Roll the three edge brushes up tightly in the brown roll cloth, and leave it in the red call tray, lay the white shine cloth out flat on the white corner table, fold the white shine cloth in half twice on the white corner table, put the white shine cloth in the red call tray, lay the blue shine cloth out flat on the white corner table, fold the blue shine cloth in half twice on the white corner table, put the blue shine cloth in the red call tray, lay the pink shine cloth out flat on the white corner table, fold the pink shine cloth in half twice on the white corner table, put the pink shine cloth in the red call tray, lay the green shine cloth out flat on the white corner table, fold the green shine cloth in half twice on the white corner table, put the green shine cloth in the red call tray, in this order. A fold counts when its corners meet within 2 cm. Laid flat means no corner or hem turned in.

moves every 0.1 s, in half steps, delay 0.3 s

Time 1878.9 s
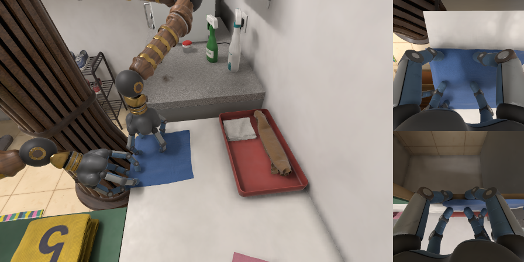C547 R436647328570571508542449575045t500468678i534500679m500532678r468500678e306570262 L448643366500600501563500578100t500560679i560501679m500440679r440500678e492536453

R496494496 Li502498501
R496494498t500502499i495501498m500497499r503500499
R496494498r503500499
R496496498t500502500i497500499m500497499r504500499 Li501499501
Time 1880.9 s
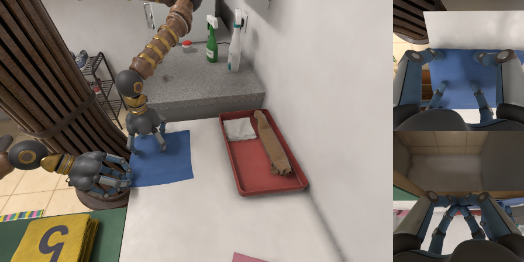C547 R434644323570570508542449575012t500483675i515500674m500515674r486500674e303564260 L448643366500600500563500577099t500559679i560500679m500441678r440500679e492536453

Rt500505500i495500500m500496500r505500500 Lt500501500
Ri495500500m500495500
Rt500504500i495500500m500495500r505500500 Lr500499500
Rt500505500i495500500m500495500r505500500
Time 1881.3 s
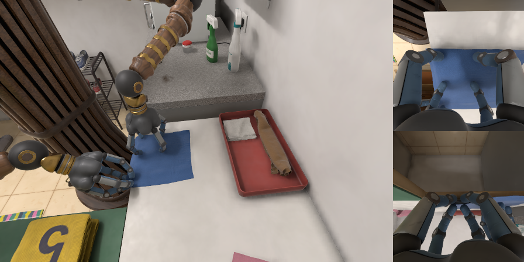C547 R434644323570571508542449575016t500483679i519500679m500519679r482500679e303564260 L448643366499600501563500577099t500559679i560499679m500441678r440501679e492536453

Rt500505500i495500500m500495500r505500500 Li500500499
Rt500505500i494500500m500495500r505500500 L500500502
Rt500506499i493500499m500494499r507500499 Li500501499
Rt500507499i492501500m500493499r508499500
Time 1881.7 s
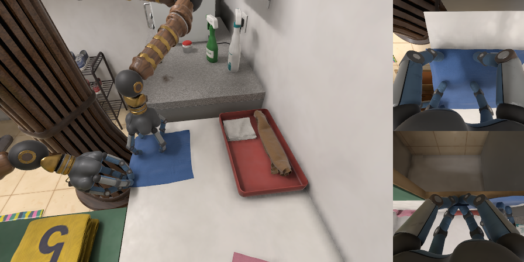C547 R434644323570571508542449575007t500487680i514500680m500514679r487500680e303564260 L448643366499600501563500577100t500560679i559499679m500441678r440500679e492536453

Rt500508499i490501500m501491500r505499499
Rt500504498i493501499m501490500r504499497
Rt500511494i484501493m501487492r517499494
Rt500511494i481502491m501485490r519498493
